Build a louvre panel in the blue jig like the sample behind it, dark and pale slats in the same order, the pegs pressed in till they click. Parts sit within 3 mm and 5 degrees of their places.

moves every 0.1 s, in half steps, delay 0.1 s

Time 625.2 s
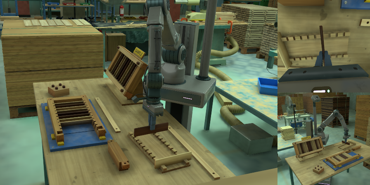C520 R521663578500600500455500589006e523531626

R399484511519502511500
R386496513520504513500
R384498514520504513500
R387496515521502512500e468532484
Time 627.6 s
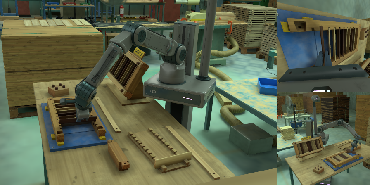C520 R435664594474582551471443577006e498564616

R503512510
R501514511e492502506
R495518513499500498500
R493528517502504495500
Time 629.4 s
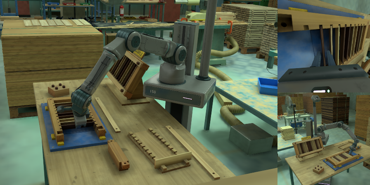C520 R433675601480582553471443577020e491571618

R519450462
R535444452497500499500
R561454446494498496500
R584474444489498496500
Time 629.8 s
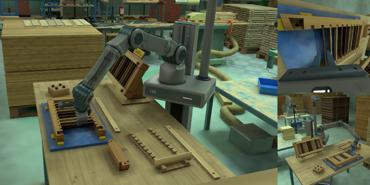C520 R437666593480583552471444578020e495567617

R597488444487498495500
R602496444487498495500e538462495
R605498447486496494500
R603500446486496494500
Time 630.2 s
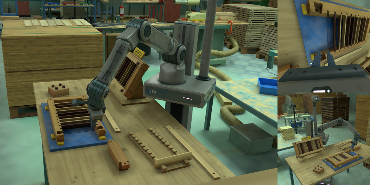C520 R456662582482588544468452582020e504558615

R604498445486498494500
R604498445486498494500
R603498446486496494500
R603498448486496494500
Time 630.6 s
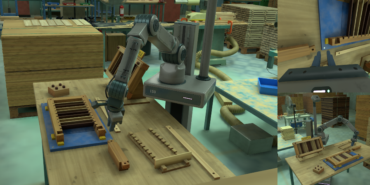C520 R478662570485593534464462585020e512553613

R604498445486498494500
R604500445485498492500e531494490
R603498446488496493500e529496490
R603498446486496494500
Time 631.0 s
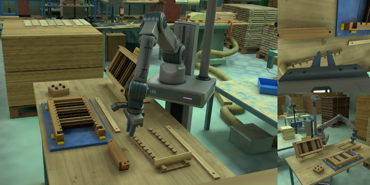C520 R500662559489596524460473588020e521550611

R604498445486496494500
R604498445485498492500
R603498446485498492500
R601500447486498494500
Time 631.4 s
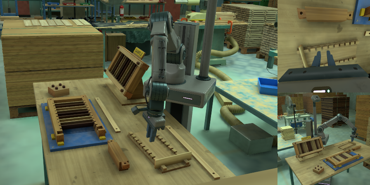C520 R522661547493599514457484589020e528550608

R591512454488496495500
R575526461490496494500
R544538476494498496500
R521542488
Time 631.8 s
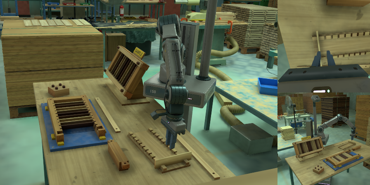C520 R542664537497600506454494589020e536553604

R507528497
R502510499
hold
hold
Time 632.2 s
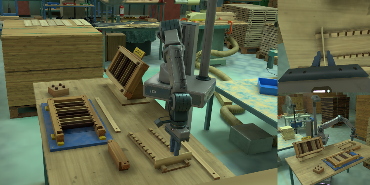C520 R544669536498600504454495589020e538557601

R500514500
R499528503e492518493
R499536503
R499534503
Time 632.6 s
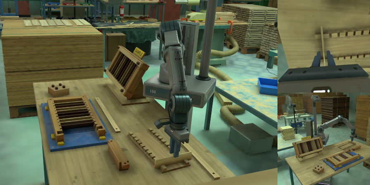C520 R544672536497600505454495589020e537559601

R501522502
hold
hold
hold
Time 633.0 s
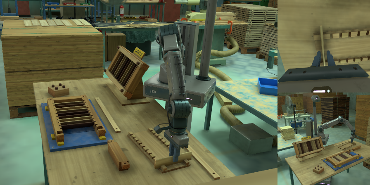C520 R544677536498600504454495589020e537561599

R500500500500500500480
hold
hold
hold
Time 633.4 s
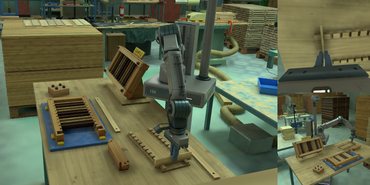C520 R544677536498600504454495589006e537561599

R500488500
R500470500
R498448501
R497434499
R485432505503502501500
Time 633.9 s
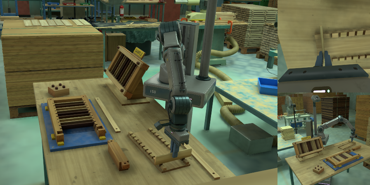C520 R544671536497600504454495589006e537558601

R465438515506502504500
R437454526509502505500
R411476537512502507500
R397494544513502509500
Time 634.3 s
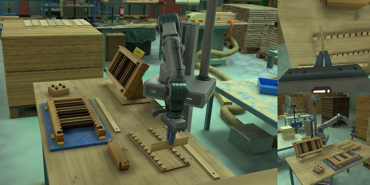C520 R537659539495600508455491589006e535550606

R393498545513502509500e458498514
R391496546515502508500
R393496545515502508500
R393498545515502508500
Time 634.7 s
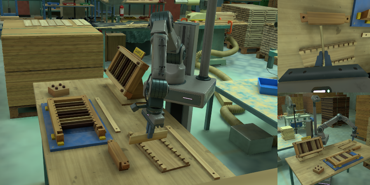C520 R515658548490598518457479588006e527549609

R395496544515502508500
R393496545513502509500
R393496545514504511500
R396498546516504510500
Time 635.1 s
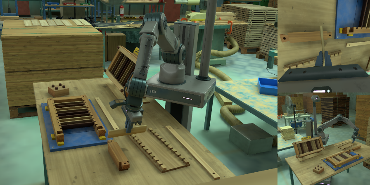C520 R492657558484595528461468586006e520551611

R393496545515502508500e459522507
R393496545515502508500e457524508
R393496545513502509500
R395496544513502509500
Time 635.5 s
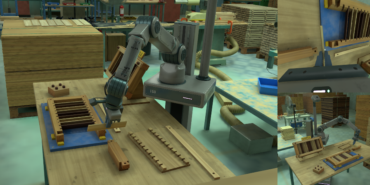C520 R470656567479590539465456583006e511556612

R395496544515504508500
R402504545514504506500
R415516546512502507500
R440526542507500505500
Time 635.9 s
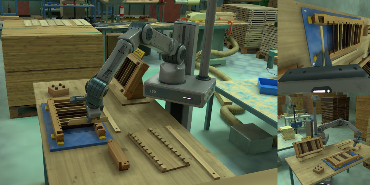C520 R448656577476584548470446579006e504563612

R466532534
R483528524501500502500
hold
hold
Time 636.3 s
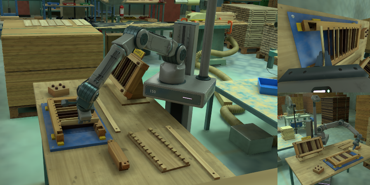C520 R439662584474582551471443577006e500568613

R502498499
hold
R500502500
R499504503
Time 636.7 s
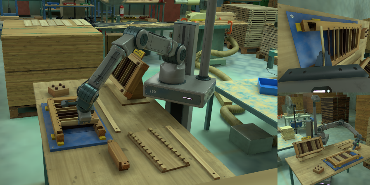C520 R439662584474582551472443577006e500568613

R498508505498500501500
R496514511
R498516510
R501514511
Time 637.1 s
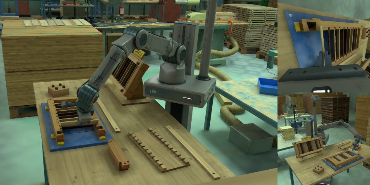C520 R438664586473582551472443577006e499568613

R500512509
R499516512499500498500
R494524516502502495500
R492530520503506492500
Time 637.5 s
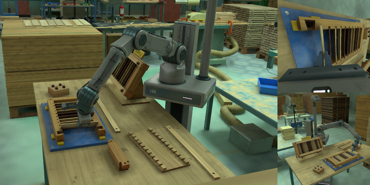C520 R438668588474582551471443577006e498568613

R490534520503506492500
R491534522502504495500
R494524516
hold
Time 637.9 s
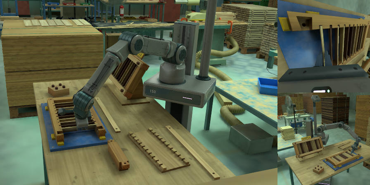C520 R436675592480582553471443577006e494574614

hold
hold
R498502501500500500514
hold
hold
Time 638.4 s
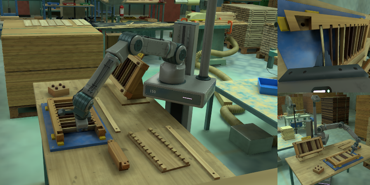C520 R436675592480582553471443577007e494575614

hold
R504490494
R507474483e501490502
R510462475
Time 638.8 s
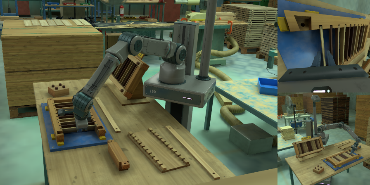C520 R436675592480582553471443577020e494575614

R509458473
R507468479
R504484489
hold
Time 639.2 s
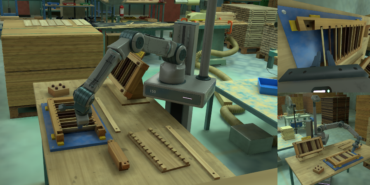C520 R438667587480582553471443577020e496572614

hold
R505478497500504500540
R511458490497510499540
R528456475490524498540
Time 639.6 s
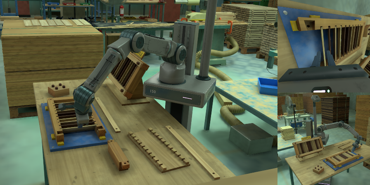C520 R438665587480582553472443577021e496571614

R549472463485540496510
R562488450480552496500
R570500442477558498500
R571504436476562501500
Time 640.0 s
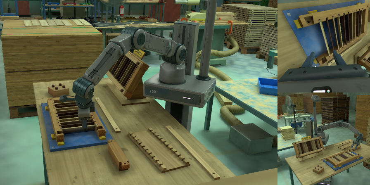C520 R447659580495588548493452587062e497569615

R570504437477562502500
R567506436477562507500
R566506439478562510500
R565504437479562512500
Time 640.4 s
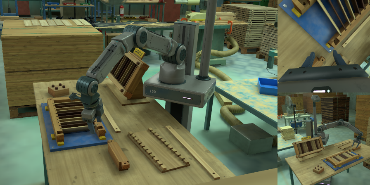C520 R462660566511595530534468589062e500566614

R563504438480562514500e532464498
R563504438481562516500
R560504440482562518500
R553514445486556518500
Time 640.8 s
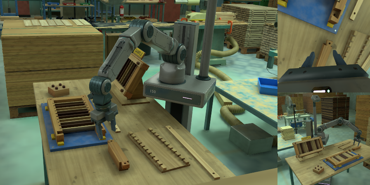C520 R475661553510599511572485567062e507559613

R544528454490548516500
R528542471495530512500
R514544487496514506500
R504530498499506503500
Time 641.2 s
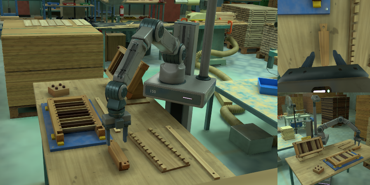C520 R485666543501600501592499540062e517558607

R500512500
hold
hold
R500510504498498501500
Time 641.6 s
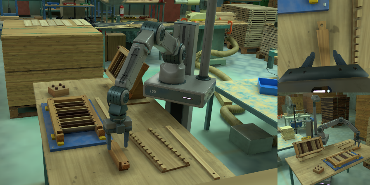C520 R485670543500600500593500537062e518560606

R500524509
R500532509498500501500
R498534505
R499532503
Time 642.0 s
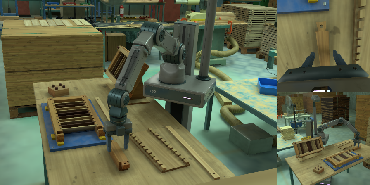C520 R485674544499600499592501538062e518561605

R501528502
R500514500
hold
R500500500
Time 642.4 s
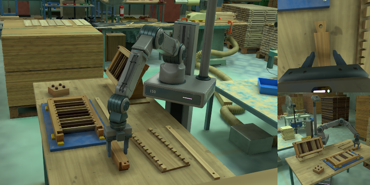C520 R485680544499600499593501538062e517564604

hold
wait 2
R500500500500500500460
R500500500500500500460
R500500500500500500460
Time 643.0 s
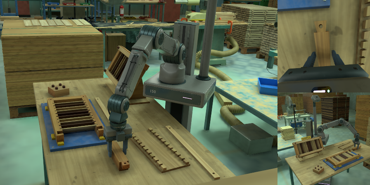C520 R485680544499600499593501538041e517565604

R500500500500500500490
R498488501500500500490
R498466501500500500490
R490444507500492500500
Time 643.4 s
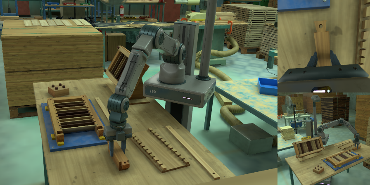C520 R485678544499600499593501538039e517564604

R477430518500478500500
R460436533500462500500
R446454544499446498500
R435472554501438497500e442478550
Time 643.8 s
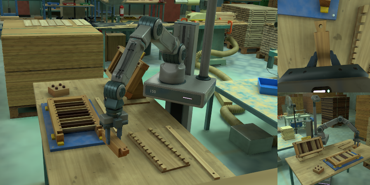C520 R479666549499600499583501556039e515555610

R431476554502434499500e440484551
R431478554500434500500
R433476555499434498500
R433478555499434498500
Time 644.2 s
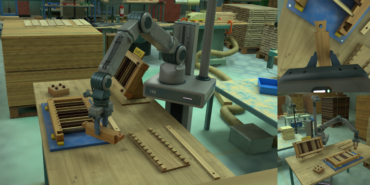C520 R465661561500600499548501588039e503551620

R431478554500434500500
R433478555500436500500
R433476555500436500500
R436486551500438500500
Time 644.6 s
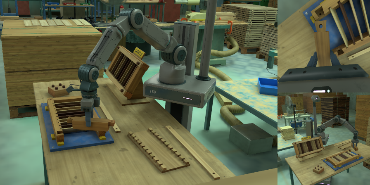C520 R451656572500600500502500600039e494550631

R444502545500444500500
R460520533500460500500
R476534519500478500500
R490534507500490500500
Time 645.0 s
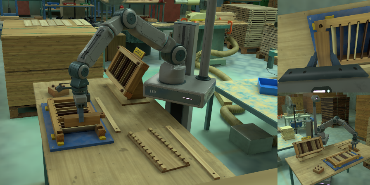C520 R440658581500600500468500595039e486551638

R498518501
hold
R501498502500500500500
hold
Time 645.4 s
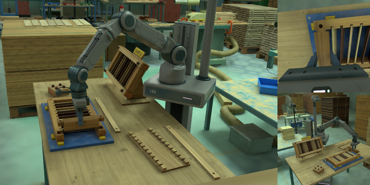C520 R439662581500600500465500594039e484554638

hold
R500500500
R497504499
R496508497
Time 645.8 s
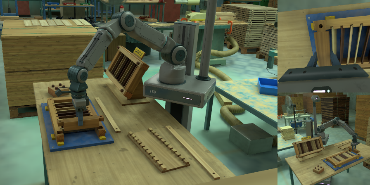C520 R439662581500600500465500594039e484554638

R495508498498498501500
R497508499
R500510500
R500512500
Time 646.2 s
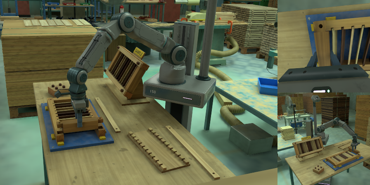C520 R438664581500600499464501593039e483556638

R500510500
R500510500
R500510500
R500510500
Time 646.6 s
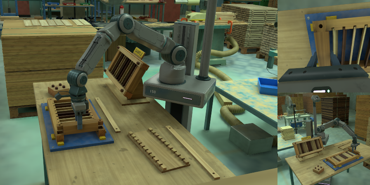C520 R438667581500600499464501593039e483557637

R500508500
R500510500
R500510500
R500510500
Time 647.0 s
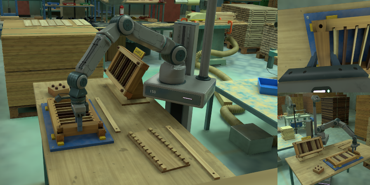C520 R438669581500600499464501593039e482559637

R500510500
R501510502e494508501
R501510502e494508501
R501510502e495508498
